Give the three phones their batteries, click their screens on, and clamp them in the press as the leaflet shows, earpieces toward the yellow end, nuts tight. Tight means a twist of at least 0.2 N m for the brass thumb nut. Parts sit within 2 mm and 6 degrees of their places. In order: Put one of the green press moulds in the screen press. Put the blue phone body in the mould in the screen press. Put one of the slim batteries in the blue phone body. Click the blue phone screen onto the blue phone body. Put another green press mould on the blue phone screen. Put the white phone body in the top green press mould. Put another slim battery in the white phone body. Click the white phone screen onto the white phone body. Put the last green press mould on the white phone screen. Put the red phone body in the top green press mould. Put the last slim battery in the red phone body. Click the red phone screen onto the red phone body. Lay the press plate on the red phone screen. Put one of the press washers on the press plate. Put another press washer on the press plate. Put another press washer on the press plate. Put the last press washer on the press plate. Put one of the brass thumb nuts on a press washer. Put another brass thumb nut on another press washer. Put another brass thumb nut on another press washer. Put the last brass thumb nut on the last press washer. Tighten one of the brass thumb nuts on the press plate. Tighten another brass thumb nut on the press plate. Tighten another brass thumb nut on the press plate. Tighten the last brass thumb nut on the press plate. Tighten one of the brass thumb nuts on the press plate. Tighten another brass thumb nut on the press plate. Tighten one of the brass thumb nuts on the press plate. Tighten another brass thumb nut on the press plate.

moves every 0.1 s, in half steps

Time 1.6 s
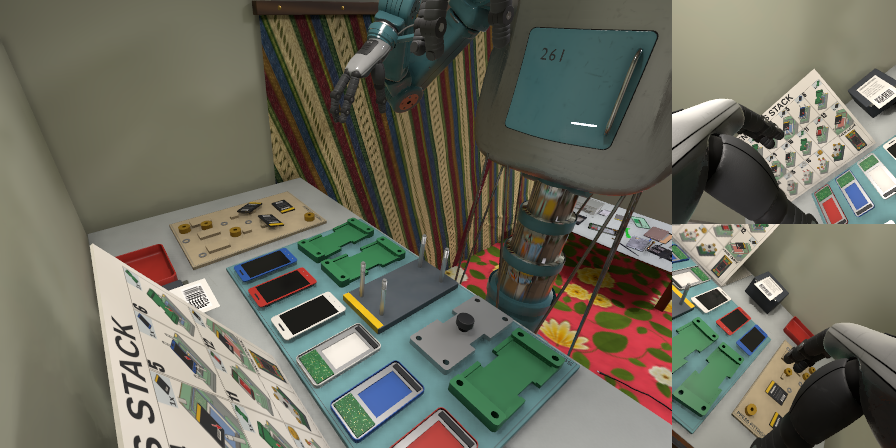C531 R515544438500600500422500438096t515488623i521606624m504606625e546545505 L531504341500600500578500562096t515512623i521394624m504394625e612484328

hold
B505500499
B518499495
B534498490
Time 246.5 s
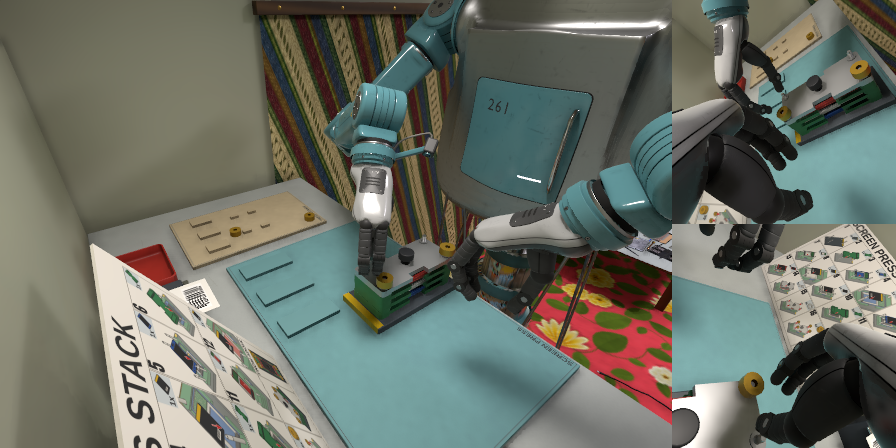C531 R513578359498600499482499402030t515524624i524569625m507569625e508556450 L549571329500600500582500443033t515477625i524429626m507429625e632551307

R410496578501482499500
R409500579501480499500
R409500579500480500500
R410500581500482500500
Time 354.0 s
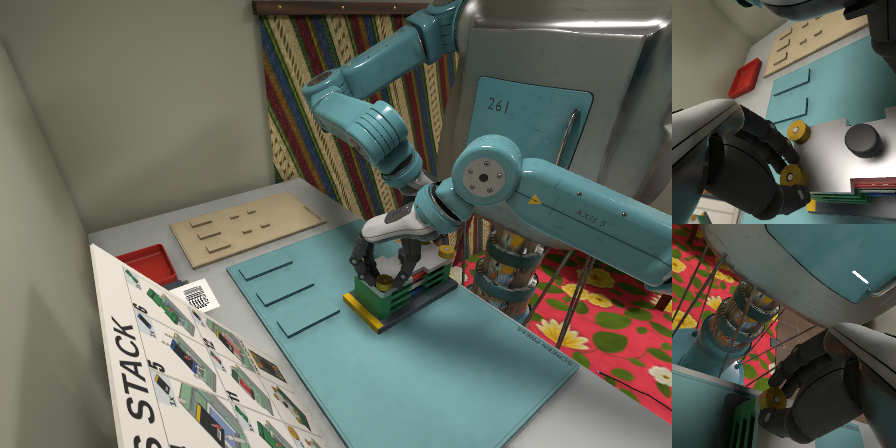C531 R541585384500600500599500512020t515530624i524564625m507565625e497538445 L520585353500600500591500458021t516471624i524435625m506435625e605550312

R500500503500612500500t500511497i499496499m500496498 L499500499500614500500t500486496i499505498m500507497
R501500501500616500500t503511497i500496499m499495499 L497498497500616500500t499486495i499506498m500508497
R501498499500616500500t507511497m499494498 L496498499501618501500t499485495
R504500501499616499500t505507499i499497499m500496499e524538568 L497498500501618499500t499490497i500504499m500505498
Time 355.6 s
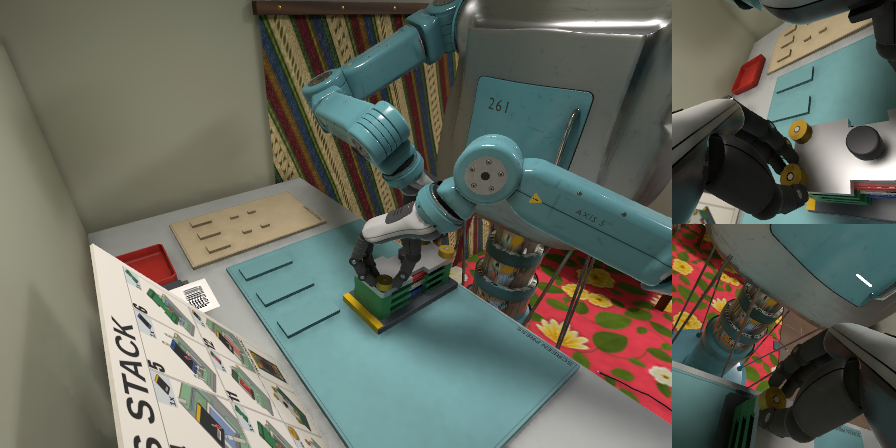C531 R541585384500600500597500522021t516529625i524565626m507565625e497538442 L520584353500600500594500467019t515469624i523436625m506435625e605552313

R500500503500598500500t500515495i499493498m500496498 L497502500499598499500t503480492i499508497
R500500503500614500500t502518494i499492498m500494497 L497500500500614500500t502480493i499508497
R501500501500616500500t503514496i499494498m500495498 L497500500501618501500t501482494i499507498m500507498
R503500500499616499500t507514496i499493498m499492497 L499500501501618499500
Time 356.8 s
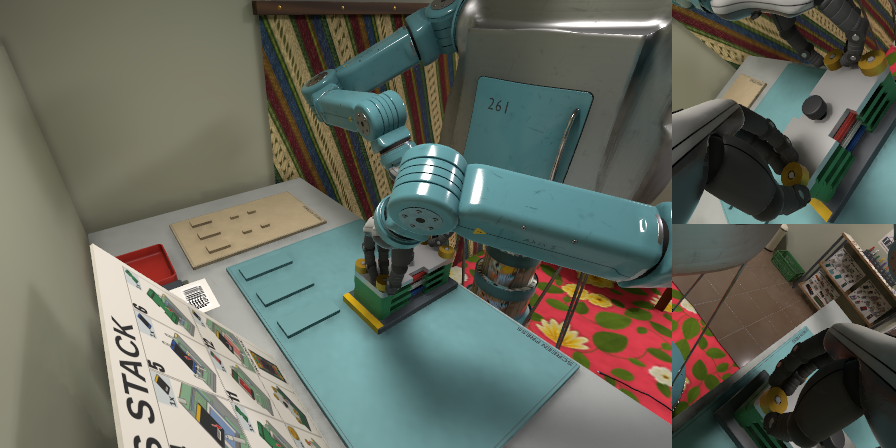C531 R541585384499600500582501442024t510529623i525567625m507569624e495540462 L520585352500600499540499408023t516472624i524433625m506434625e594543313

R499500499501382499500t505501501i499498500m500499501 L503500503501386501500t499500500i500501501m501501501e567538488
R499498499501382499500t505502501i499496500m500497501 L500500503501386501500i500503501m501503501
R500498500501392499500m500496501 L499498501501394501500t499501501
R500498500501468499500t501500500i499500500m499500500 L499498501501468501500t500496499i499501499m500502499
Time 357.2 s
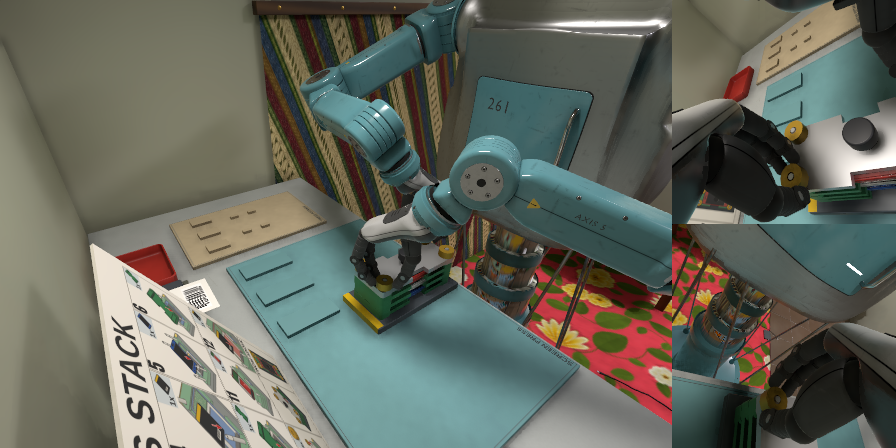C531 R541585384500600500598500521021t515529625i524565625m507566626e497537443 L520584353500600500594500466023t515473624i524435626m507435626e605551313

R501500501501556501500t500508498i499497499m499497498 L500502500500556500500t501485496i499505498m499506497e487482491
R500500503501604501500t501516495i499494498m499494497 L499502499499604499500t502479493i499508497m499509495
R501500501500614500500t502518494i499492497m500492497 L499500499500616500500t501483495
R503500500499614499500i499492498 L499498499501618499500t500483495m500509497
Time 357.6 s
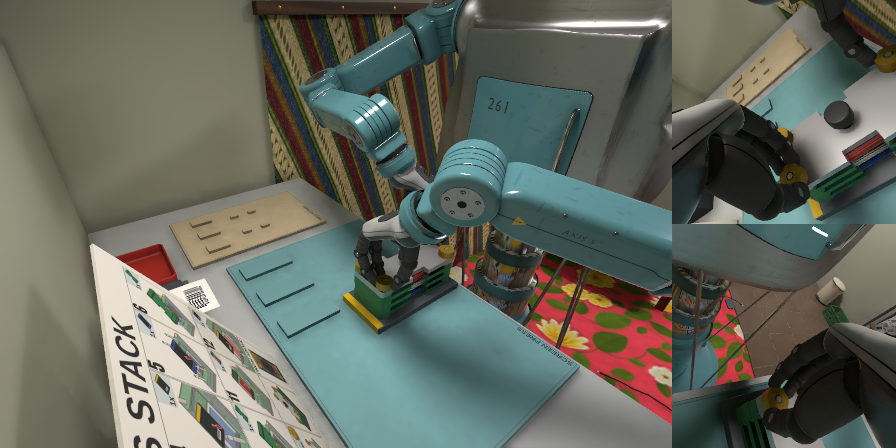C531 R541585384499600501593501463018t511532623i524563625m506566625e495539457 L520585353500600499560499420018t517469624i524437625m506436624e599546311

R503498500499614499500t506514496i499494499e515528579 L497498500501618499500t499483495m500508497
R501498499499616499500t509516495m500492497e533550562 L497498500501618499500t498483495
R503500500499618499500t510515496i498493498 L497498500500618500500t498484495m500508497
R501498499499594499500t510513496i498495498m499494498 L497498503500592500500t498486496i499506499m500507498
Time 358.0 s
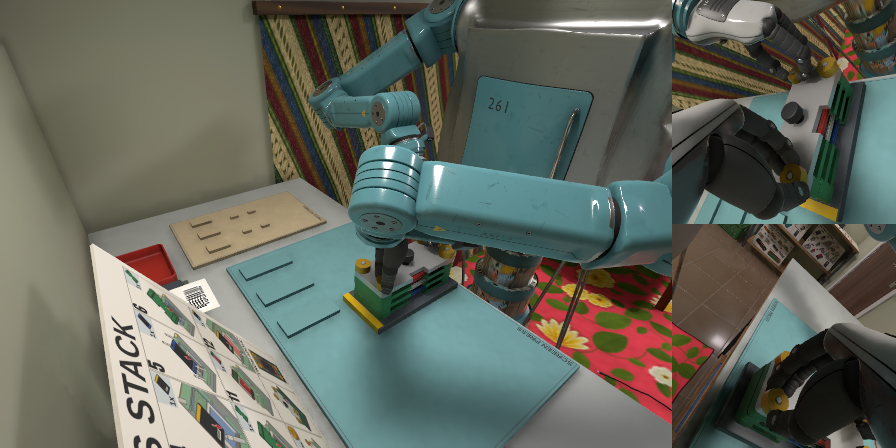C531 R541585384500600500535500406017t508532623i525562625m507566625e500548470 L520585352500600499480499402018t517469624i524437625m506436625e580537320

R500498497499548499500t511512497 L497496503501548499500t497487496
R501498499500514500500t512511497m499495498 Lt497488496i499505498
Rt510512497i499496499m500496499 Lt497489496m500506497
Lt497490497i499504499m500506498
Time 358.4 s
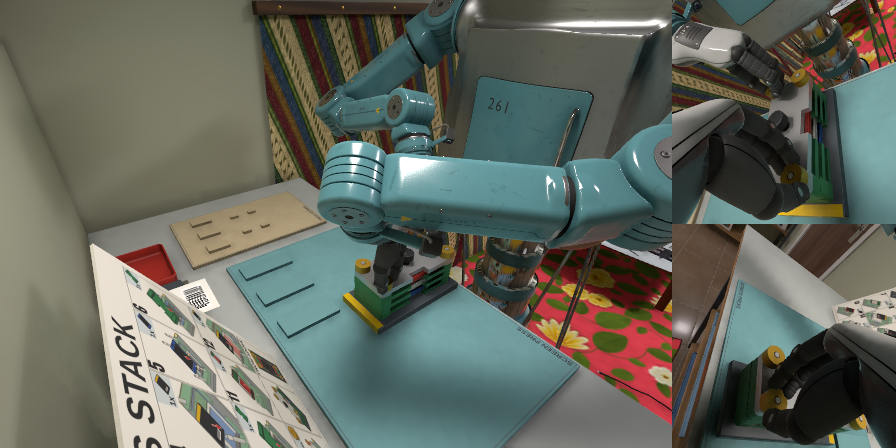C531 R541584384500600500515500401018t513531624i524563625m506565625e503551471 L520585352500600500460500408019t516470624i524437625m506436625e575534324

Rt504506498i499498499m500498499 Lt499495499i499502500m500503499
Rt499500500i500499500m500499500 Lt500499500i500500501m500500501
Rt499499500i500501500m500501500 L499498501t500501500i500499500m500499500
Rt499499500i500502500m500502500 Lt500501500i500499500m500498500
Rt500499500i500503500m500503500 Lt500502500i500498500
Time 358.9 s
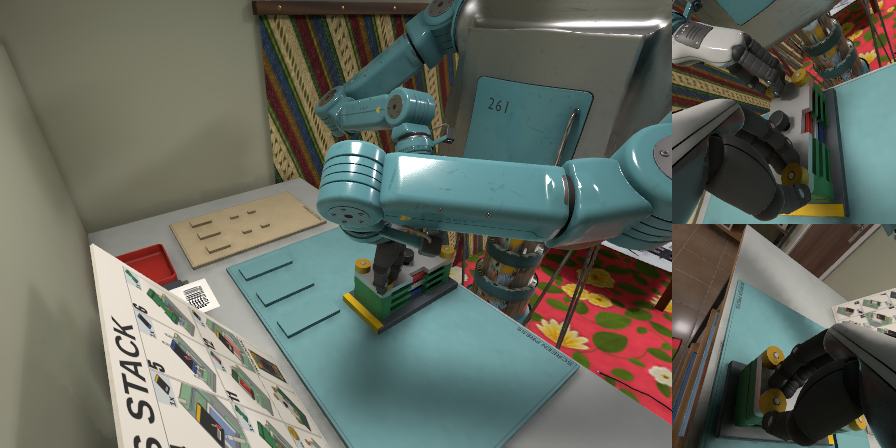C531 R541584384500600500515500401021t511529624i524564625m506566625e503551470 L519584352500600500460500408022t517472624i524435625m506434626e575534324

Rt500498500 Lt500502500i500497500m500497500
R500502500m499500500 Lt500502500
Ri500501500m500499500
Rt502498500i500501500m501500500 Lt499501500
Rt503498500i500502500m501501500 Lt499501500
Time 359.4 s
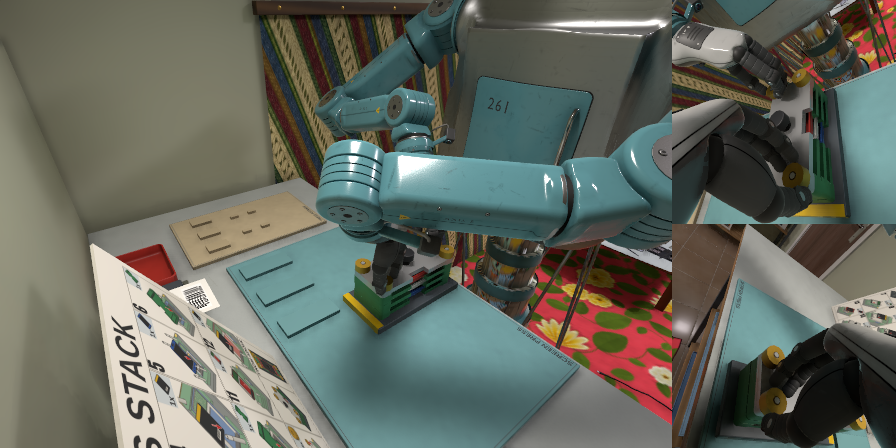C531 R541584384500600500515500401025t512527624i524567625m506567625e503551470 L519584352500600500460500408027t517474624i524432625m506431626e575534325

R500500500500474500500 L500500500500474500500
R499502501501430501500t502499500 L501502501499430501500t499501500
R499502501501398501500 L503502500499398501500
R499500499501386499500e469456453 L501500499501386501500
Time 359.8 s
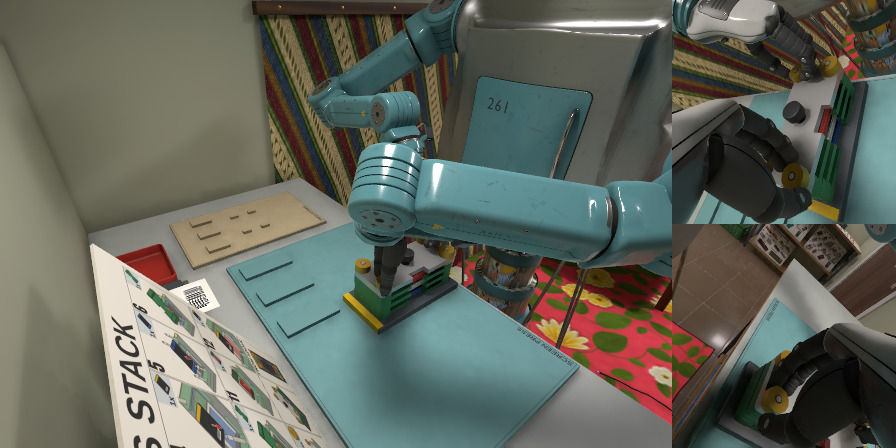C531 R541585384499600501555501416028t515525624i524568625m507568625e497544468 L520585353500600498502498400028t516475624i524432625m506431626e585540317

R499498499500384497500 L500498500501384501500
R499498499500384497500 L501500501501384501500
R499498499501384499500t500503500i500497500m500497500 L502500504501384501500t500497500i500504500m500505500e568550497
R500498500500382500500t500504500i500496500m500496500 L500498503503384503500t500495500i500505500m500506500
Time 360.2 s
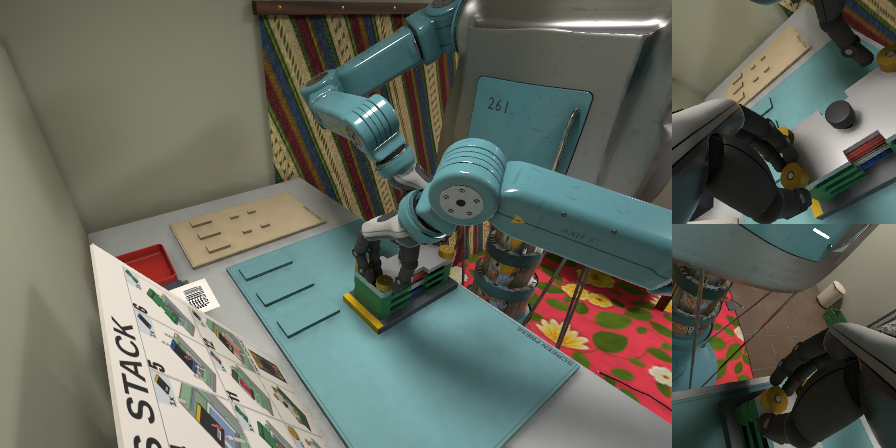C531 R541585384500600500599500485027t515525624i524568625m507568625e496539452 L520585353501600499576499435027t516474624i524433626m506432626e602548312

R500498500500404500500i500496500m500496500 L500498500503404503500
R500500500503486500500t500503500i500496500m500501500 L500498500501486501500t499500500i499501500m500501499
R500500503503570500500t501504499i499498499m500498499 L500502500499570499500t501493498i499503499m500505498
R499502504500608500500t502514496i499494498m500494497 L499502499499608499500t501487496i499506498m500508496e461462489
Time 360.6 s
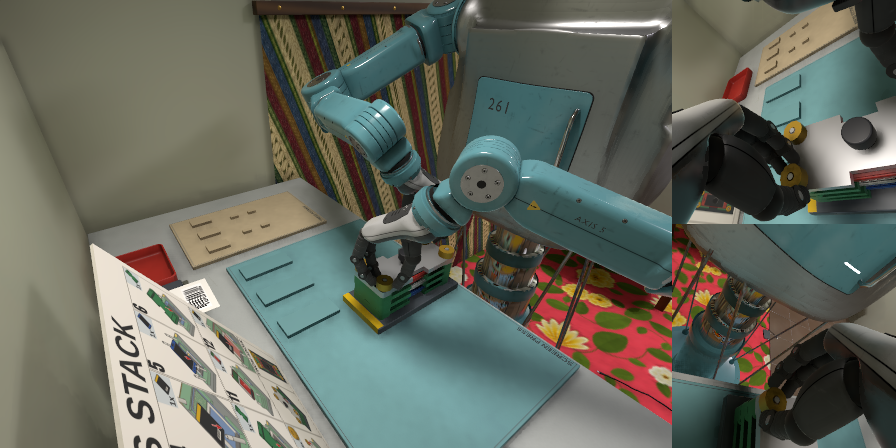C531 R541585384500600501600500501021t515529624i524564625m507566625e496539447 L520585353501600500585499447021t515471624i524436626m506436625e604550312

R501500501499616501500t503521493i498491497m499489496 L499500499500616500500t501486496i499507498
R501500499500616500500t503521493i498490497m499488496 L500498500501616501500t500486496i499508498m499507497
R501500499499616499500t504517495i498493498m499490497 L500498500501616501500t500489497i499506498m499506498
R500498497497616500500t504507498i499499499m500495498e530542557 L497498500500616500500t500495499i500502499m500502499
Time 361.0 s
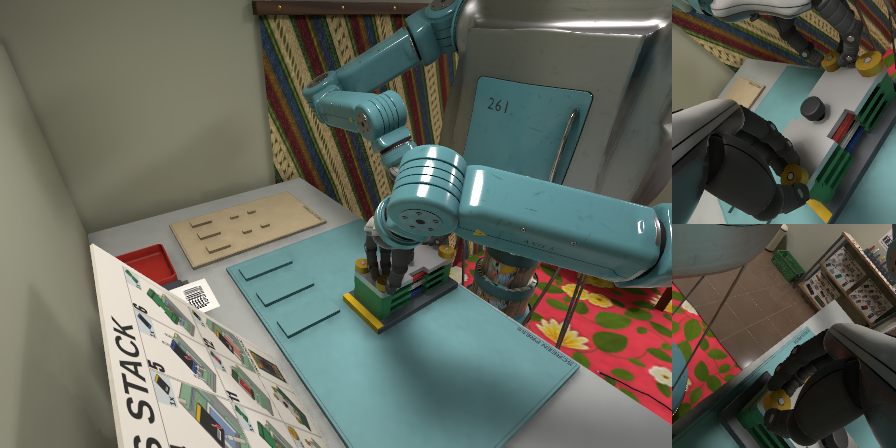C531 R542585385500600501568501426016t511531623i524560624m507566625e496542466 L520585353500600500518500402018t516470624i524438625m506437625e589542316

R497498494497614500500t502499500i500504501m500499500 L497498500500614500500t501500500i500499500m501499500
R497498497499552499500t503499500i500503500m500501499 L499498501500550500500t500501500i500498500m501498500
R496500499500460500500t502499500i500503500m500501499 L500498500499458499500t499502500i500498500m500498500
R499502499501402501500 L501500499497402500500t499501500i500498500m500498500
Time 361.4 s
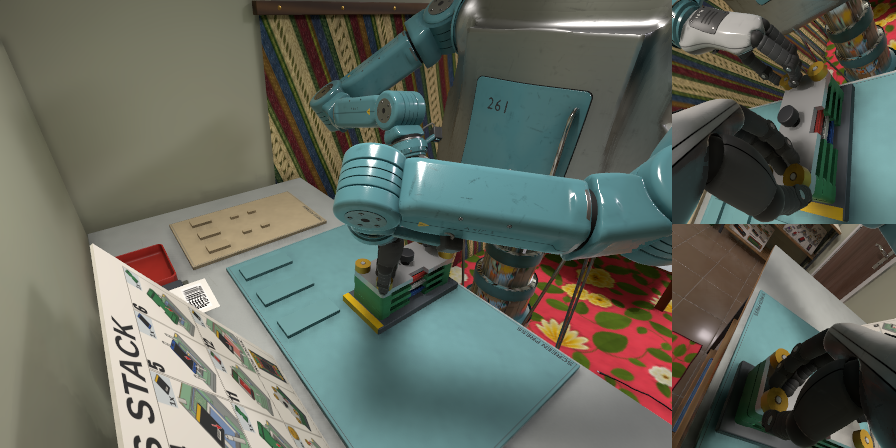C531 R541585384500600501541501409022t513529623i524565624m507567625e499546469 L519584353500600500486500401023t517473624i524435625m507435625e582538320

R499500499500386500500 L501500499500386500500
R499498499499384499500 L501500501501384501500m500499500
R499498499500382497500 L501502501501382501500i500498500m500498500
R499498499501382499500t502502501i500503501m500497501 L501500501500382503500t499498500i500501500m500501500
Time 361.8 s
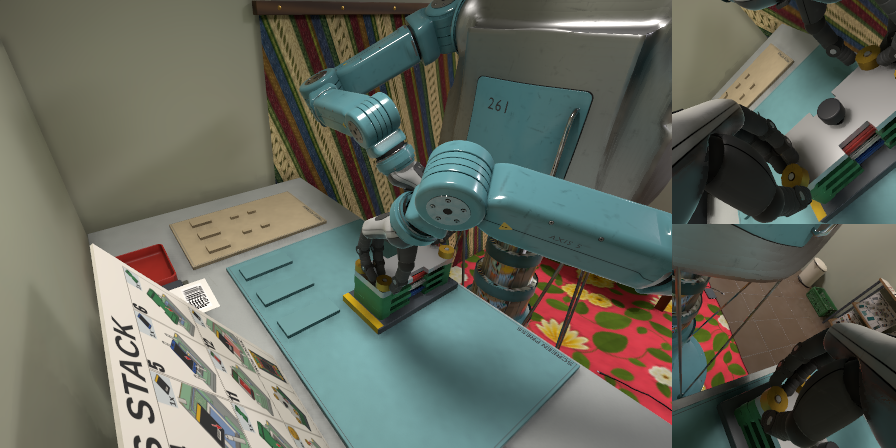C531 R541585384499600500595501469023t513529623i524566624m507568624e495539456 L520585353501600499565499424025t516473624i524434625m507433625e600547312

R501498499501384499500 L500498503500384503500t499493498i499503499m500503499
R501498499501418499500t502499501m500501501 L499498501501420501500t499499500i500501500m500501500
R501500501500504500500t501507498i499496499m499498498 L499500501501506501500t500499500
R500502503500580500500t502518494i499491498m499493497 L500500500500580500500t501489497i500504499m499505498
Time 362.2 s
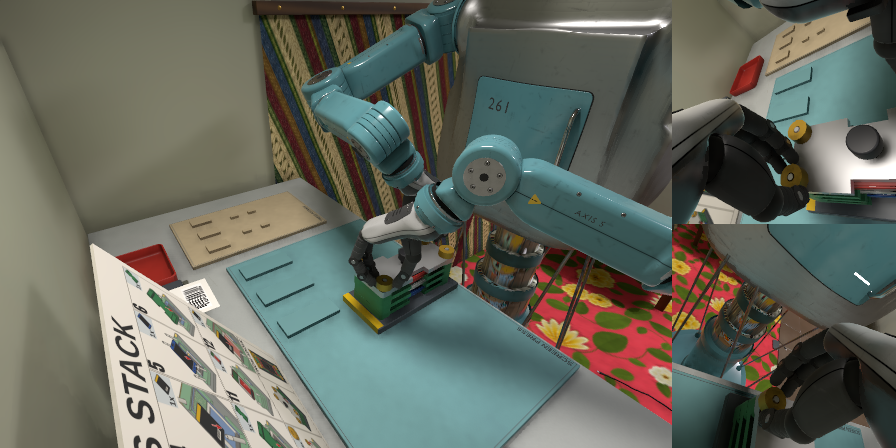C531 R541585384500600500599500516023t515529624i524568625m507567625e497537444 L520585353500600500592500461023t515472624i524435625m507434625e605551313

R500500503500612500500t502523492i499488497m499490496 L499500499500612500500t502478493i499510497m499510496
R503500503500616500500t504523491i499490497m500490496 L499498499500618500500t502475491i498512497m499512496
R504500501499616499500t506521492m500490496 L497498500501618501500i498510497m500510496
R504498498499616499500t508517495i498493498m500491497e523540573 L496498502501618501500t500483495i499508498m500508498
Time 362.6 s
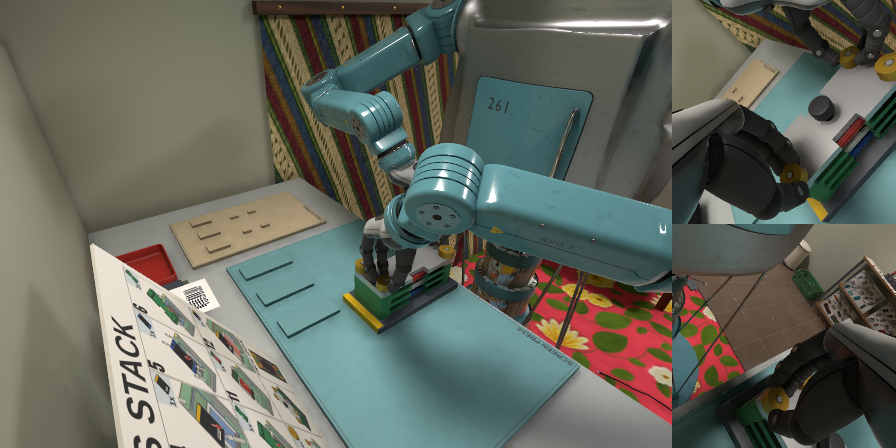C531 R541585384499600501579501438016t507534622i525563624m507566624e495541463 L520585352500600499534499406017t517469624i524437625m505437624e593543313

R503498497499616499500t506505499i499499500m499496499e539560552 L497498503501618499500t499494498i500503499m500502499
R504498501499608499500t504498501i500501500m499502500 L497496503501608499500t499501500i500499500m500499500
R504498504499532499500t505497501i500502500m500504501 L499496501500532500500t499502500m500498500
R506498503500444500500t505497501m500505501 L500498503499444501500i500499500
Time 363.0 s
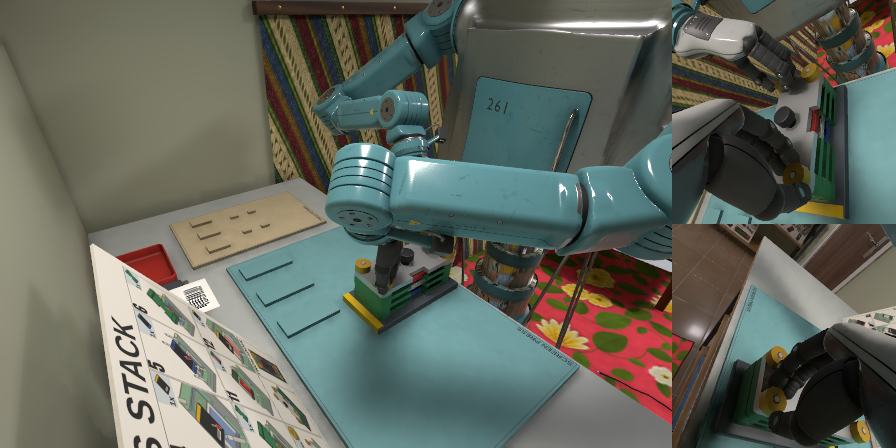C531 R541585384500600500529500404019t508531623i525566625m506566624e501550470 L519584353500600500474500403021t518472624i524435625m506436624e579536321

R501502499501396501500i500501500m500502500 L503500500500396500500
R499500499501386499500 L503500500500386500500
R497498500500384497500i500499500m500499500 L501500501500384500500
R499498499501384499500t504499501i499501501m501502501 L503500503501386501500t499501500m501499500e577540481
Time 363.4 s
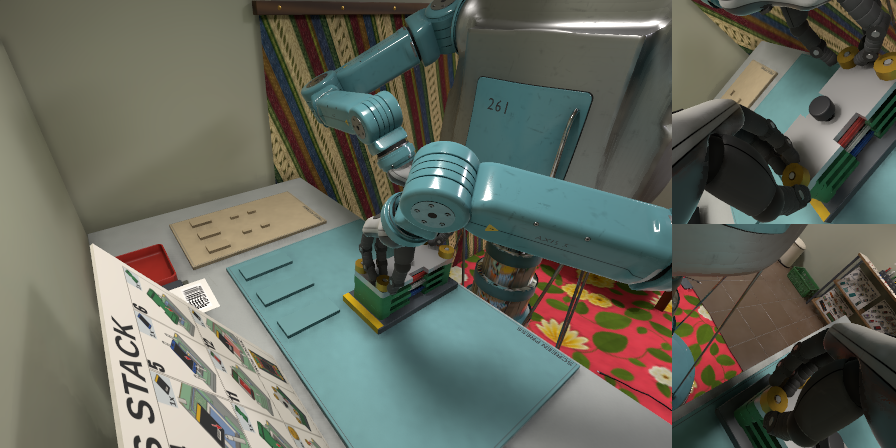C531 R541585384500600500589500453022t511530623i525566625m506567624e495541460 L520585352501600498551498414023t516472624i524435625m506435625e596544312

R501500499500384500500i499497501m501497501 L503500503501386501500t499500500i499499500e561552507
R500500500500382500500 L500500503501384501500t500490498i499504499m500504499
R500500500501432499500m500495500 L497498500501432501500t501479494i498510498m500509497
R500500500503524500500t501506499i500497499m500499499 L499500499501524501500t503472489i498514496m499513495
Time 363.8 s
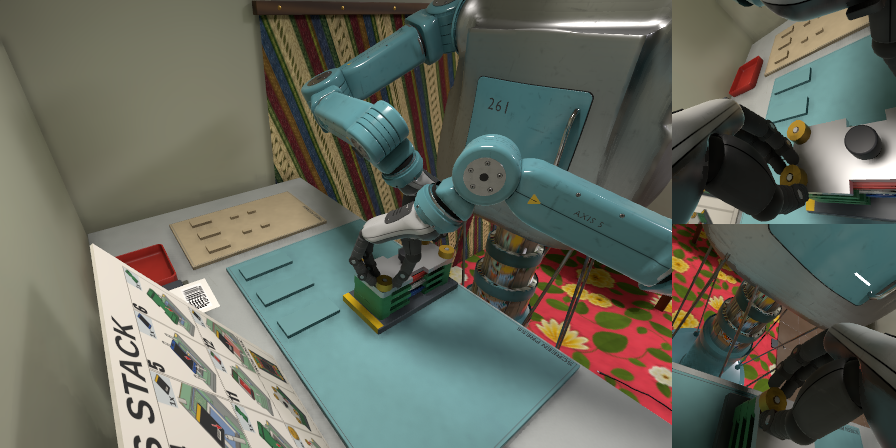C531 R541585384501600499597500523022t514528624i524565626m507565625e497537442 L520585353500600500595500468019t515470624i523437625m506435625e605553314

R500500503501590501500t502516496i499493498m499495498 L499500499499590501500t503475490i499511496
R500500503501612501500t502516495m499495497 L497500497500614500500t501477492i499510497
R501500501500616500500t503516495i499492498m499492497 L496500499500618500500t499481493i499509497m500510496
R503500500499616499500t505515496m500492497 L496498499500618500500t498482494i498507498m500508497
